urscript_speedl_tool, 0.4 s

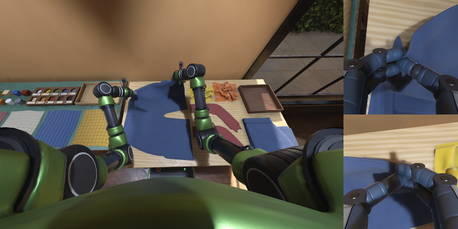R 47 593 579, -1 84 55, 100 0 1, 0, tips 0 0 139, 12 1 143, -12 4 144. L -280 646 502, 0 84 55, 100 0 1, 0, tips 0 5 140, 12 -6 144, -12 -7 144. Base. Head 0 62. Camera 1565, 0 88 47, 100 0 0

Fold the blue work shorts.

speedl(in_tool([-0.080, 0.000, -0.123, 0.00, 0.20, 0.00]), a=5) # right
rq_move(255) # right
set_thumb([0.000, 0.003, -0.001]) # right
set_index([0.000, -0.003, 0.000]) # right
set_middle([0.000, -0.003, -0.001]) # right
speedl(in_tool([-0.047, 0.000, -0.076, 0.01, 0.21, 0.01]), a=5) # left
rq_move(255) # left
set_thumb([0.000, 0.000, 0.000]) # left
set_index([0.000, 0.000, 0.000]) # left
set_middle([0.000, 0.000, 0.000]) # left
set_base([0.000, 0.000, 0.000])
set_head([0.00, 0.00])
